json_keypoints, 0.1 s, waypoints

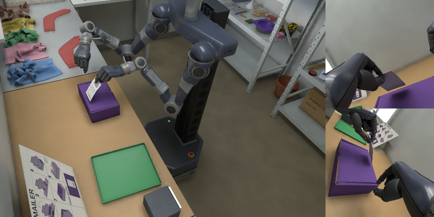R 548 -184 139, 15 27 -95, 46 83 31, 2, tips 16 35 124, 16 59 126, 7 43 74, -10 40 66, -21 39 59. L 526 -15 182, 73 1 -68, -67 -12 -73, 0, tips 15 -42 123, 16 -53 125, 6 -45 63, -10 -43 56, -22 -42 50. Base. Camera 771 1018 1087, -37 -59 -72, -89 45 10
{"right": {"points": [529.9, -216.5, 252.6, 543.1, -192.9, 135.2, 553.2, -174.9, 141.9], "thumb": [15.6, 34.6, 124.4], "index": [15.9, 59.3, 125.7], "middle": [6.6, 43.3, 74.4], "ring": [-9.7, 40.1, 65.6], "little": [-21.5, 38.9, 59.1]}, "left": {"points": [438.3, -16.6, 263.2, 519.7, -16.3, 174.5, 533.2, -13.9, 189.1], "thumb": [15.4, -42.4, 123.1], "index": [16.5, -53.1, 124.6], "middle": [6.4, -44.8, 62.6], "ring": [-10.0, -43.1, 55.5], "little": [-21.9, -41.7, 50.4]}, "base": [0.0, 0.0, 0.000]}

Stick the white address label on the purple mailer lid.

{"right": {"points": [529.6, -215.9, 252.7, 543.0, -192.3, 135.3, 553.1, -174.5, 142.0], "thumb": [15.4, 33.9, 124.1], "index": [15.6, 59.1, 125.8], "ring": [-9.8, 40.2, 65.7], "little": [-20.8, 39.0, 57.6]}, "left": {"points": [436.3, -53.6, 261.4, 518.4, -53.4, 173.4, 531.8, -51.0, 188.1], "thumb": [17.2, -50.3, 120.1], "index": [18.0, -44.5, 120.8], "middle": [6.3, -44.3, 62.9], "ring": [-10.4, -42.7, 55.6], "little": [-21.2, -40.8, 51.0]}, "base": [0.0, -0.1, 0.000]}
